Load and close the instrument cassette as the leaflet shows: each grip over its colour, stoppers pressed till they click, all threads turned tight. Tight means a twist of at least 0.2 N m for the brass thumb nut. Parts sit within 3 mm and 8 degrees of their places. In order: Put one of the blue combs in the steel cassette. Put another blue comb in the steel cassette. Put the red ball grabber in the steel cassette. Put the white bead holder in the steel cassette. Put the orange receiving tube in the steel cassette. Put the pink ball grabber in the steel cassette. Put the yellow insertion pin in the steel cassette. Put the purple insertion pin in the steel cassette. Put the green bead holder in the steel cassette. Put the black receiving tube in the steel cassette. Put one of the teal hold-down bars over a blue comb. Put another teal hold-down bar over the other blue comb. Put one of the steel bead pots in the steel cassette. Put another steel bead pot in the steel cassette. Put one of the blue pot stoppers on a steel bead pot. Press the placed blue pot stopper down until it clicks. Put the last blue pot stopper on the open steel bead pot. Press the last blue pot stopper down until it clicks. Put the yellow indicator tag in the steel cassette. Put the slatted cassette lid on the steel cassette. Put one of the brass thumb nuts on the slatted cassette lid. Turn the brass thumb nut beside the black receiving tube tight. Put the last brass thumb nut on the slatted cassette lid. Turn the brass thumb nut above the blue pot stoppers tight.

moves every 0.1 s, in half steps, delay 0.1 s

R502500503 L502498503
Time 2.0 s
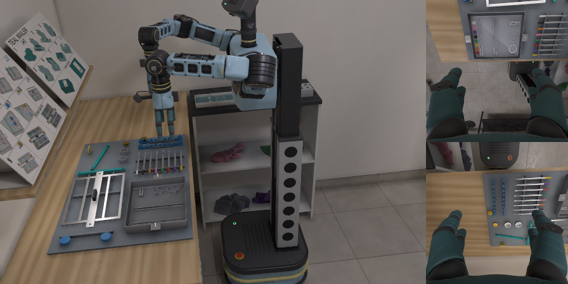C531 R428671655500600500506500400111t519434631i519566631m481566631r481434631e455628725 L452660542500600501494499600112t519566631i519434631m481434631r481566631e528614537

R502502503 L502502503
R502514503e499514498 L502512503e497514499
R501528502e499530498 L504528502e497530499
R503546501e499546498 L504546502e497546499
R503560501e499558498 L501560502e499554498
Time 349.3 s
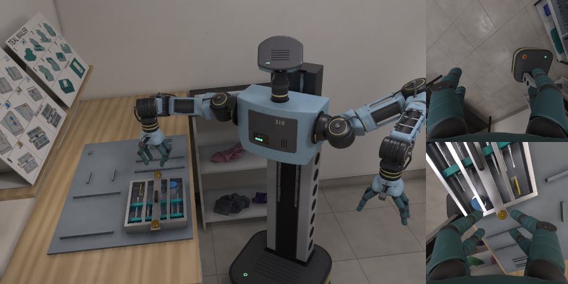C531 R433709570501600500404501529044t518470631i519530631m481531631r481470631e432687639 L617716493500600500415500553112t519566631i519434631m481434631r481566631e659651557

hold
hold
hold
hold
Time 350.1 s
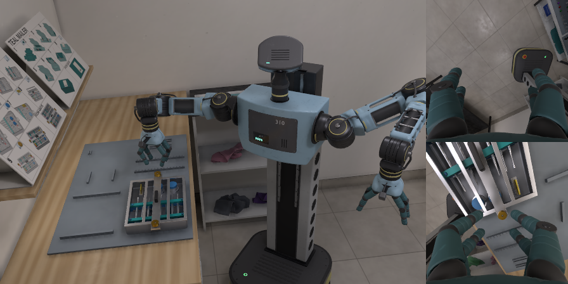C531 R433709570501600500404501529044t518470631i519530631m481531631r481470631e432687639 L617716493500600500415499553112t519566631i519434631m481434631r481566631e659651557

done
